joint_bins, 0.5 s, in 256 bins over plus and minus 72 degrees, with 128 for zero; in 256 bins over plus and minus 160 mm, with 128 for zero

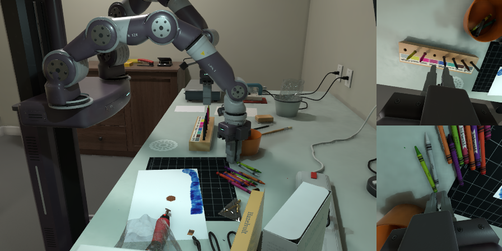R joints -5 54 17 66 0 43 55, 560 -148 15, 0 0 -100, -77 -64 1, 12. L joints -18 25 18 91 0 45 18, 460 61 144, 0 0 -100, 1 -100 0, 16. Torso joints 630. Base. Camera 539 -1031 442, -13 93 -34, 99 13 -1

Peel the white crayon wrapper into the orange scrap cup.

131 134 125 121 128 133 125 32 128 128 128 128 128 128 128 42 128 128 128 128
